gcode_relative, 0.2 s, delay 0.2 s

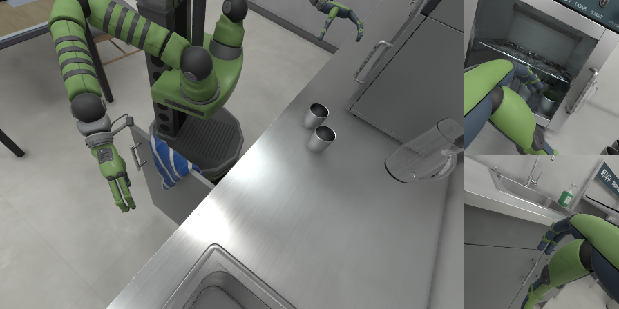R 66 -735 874, 34 -24 -91, 57 -72 40, 84, tips 15 -8 144, 23 91 144, 6 91 144. L 523 48 1091, 27 -84 -46, -95 -16 -26, 118, tips 15 27 141, 23 -110 144, 6 -110 144. Camera 329 -935 1540, -4 56 -83, 94 31 16

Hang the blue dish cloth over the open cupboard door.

T1 G91 G1 X-1.0 Y-4.0 Z29.2 A0.0 B0.0 C0.0 S118.1
T1 M100 (thumb) -0.2 -5.7 -1.9
T1 M100 (index) 0.0 2.5 0.1
T1 M100 (middle) 0.0 2.7 0.0
T2 G91 G1 X0.0 Y-0.1 Z0.0
